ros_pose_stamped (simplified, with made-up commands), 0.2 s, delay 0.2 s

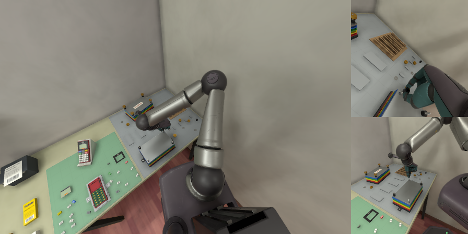R 428 95 975, 0 0 -100, 51 -86 0, 2, tips 15 34 124, 16 58 125, 7 45 62, -11 43 56, -22 42 51. Base. Camera 14 133 1638, 58 -17 -80, -28 -96 0
pose: {position: {x: 0.4284, y: 0.0953, z: 0.9749}, orientation: {x: 0.965, y: 0.262, z: -0.002, w: 0.001}}
gripper: {position: 0.0024}
thumb: {thumb_x: 0.0151, thumb_y: 0.0340, thumb_z: 0.1241}
index: {index_x: 0.0158, index_y: 0.0579, index_z: 0.1255}
middle: {middle_x: 0.0068, middle_y: 0.0450, middle_z: 0.0624}
ring: {ring_x: -0.0106, ring_y: 0.0427, ring_z: 0.0556}
little: {little_x: -0.0221, little_y: 0.0423, little_z: 0.0508}
base: {forward: 0.0000, left: 0.0000, turn_left: 0.000}

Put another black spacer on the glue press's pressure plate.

pose: {position: {x: 0.4288, y: 0.0948, z: 0.9642}, orientation: {x: 0.965, y: 0.262, z: -0.001, w: 0.001}}
gripper: {position: 0.0002}
thumb: {thumb_x: 0.0161, thumb_y: 0.0469, thumb_z: 0.1201}
index: {index_x: 0.0178, index_y: 0.0455, index_z: 0.1212}
middle: {middle_x: 0.0068, middle_y: 0.0450, middle_z: 0.0622}
ring: {ring_x: -0.0108, ring_y: 0.0430, ring_z: 0.0553}
little: {little_x: -0.0216, little_y: 0.0422, little_z: 0.0507}
